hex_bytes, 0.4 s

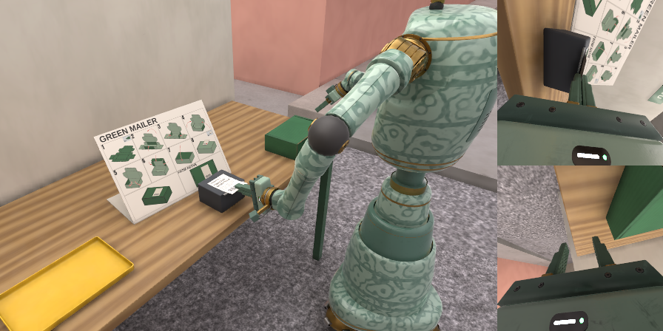R 322 667 1583, -62 73 28, -50 -9 -86, 45. L -44 681 965, -74 17 65, -13 -99 10, 0. Base. Camera 764, -1 53 85, 100 2 0

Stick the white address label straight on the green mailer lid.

8008008008008008009627F99DB6F28098147F4FFF800800800
